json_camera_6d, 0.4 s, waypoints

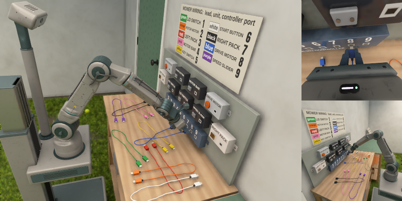R 198 166 1090, 58 60 55, 30 47 -83, 17. Base. Camera 1562, 7 -87 -48
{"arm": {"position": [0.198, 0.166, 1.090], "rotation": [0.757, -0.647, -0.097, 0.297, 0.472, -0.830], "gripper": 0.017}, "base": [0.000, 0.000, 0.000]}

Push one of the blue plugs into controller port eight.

{"arm": {"position": [0.202, 0.167, 1.092], "rotation": [0.756, -0.647, -0.097, 0.297, 0.472, -0.830], "gripper": 0.000}, "base": [0.000, 0.000, 0.000]}
